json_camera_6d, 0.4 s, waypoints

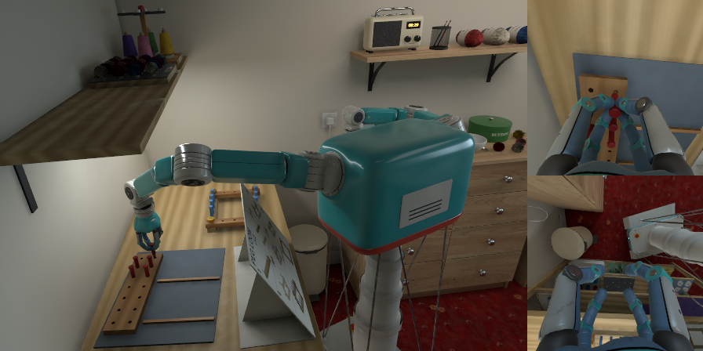R 360 -42 1514, 5 91 42, -55 37 -75, 40, tips 0 -27 123, 27 0 123, 0 26 123, -26 0 123. L -367 232 1202, 5 90 44, 63 -37 68, 7, tips 0 10 122, 10 0 122, 0 -10 123, -10 0 123. Base. Camera 792, -5 -90 -44
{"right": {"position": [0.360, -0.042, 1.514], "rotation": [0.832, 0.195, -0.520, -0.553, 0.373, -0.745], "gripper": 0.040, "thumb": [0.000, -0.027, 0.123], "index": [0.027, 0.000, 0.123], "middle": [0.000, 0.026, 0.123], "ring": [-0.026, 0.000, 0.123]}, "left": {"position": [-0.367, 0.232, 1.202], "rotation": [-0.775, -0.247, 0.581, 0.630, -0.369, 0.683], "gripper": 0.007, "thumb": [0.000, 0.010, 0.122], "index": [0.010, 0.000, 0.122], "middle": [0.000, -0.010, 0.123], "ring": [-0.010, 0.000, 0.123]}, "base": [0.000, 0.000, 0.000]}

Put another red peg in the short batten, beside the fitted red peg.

{"right": {"position": [0.360, -0.042, 1.514], "rotation": [0.832, 0.195, -0.520, -0.553, 0.372, -0.745], "gripper": 0.040, "thumb": [0.000, -0.027, 0.123], "index": [0.027, 0.000, 0.123], "middle": [0.000, 0.026, 0.123], "ring": [-0.027, 0.000, 0.123]}, "left": {"position": [-0.345, 0.183, 1.198], "rotation": [-0.775, -0.247, 0.582, 0.630, -0.369, 0.683], "gripper": 0.000, "thumb": [0.000, -0.005, 0.113], "index": [-0.010, 0.000, 0.109], "middle": [0.000, 0.012, 0.108], "ring": [0.010, 0.000, 0.108]}, "base": [0.000, 0.000, 0.001]}
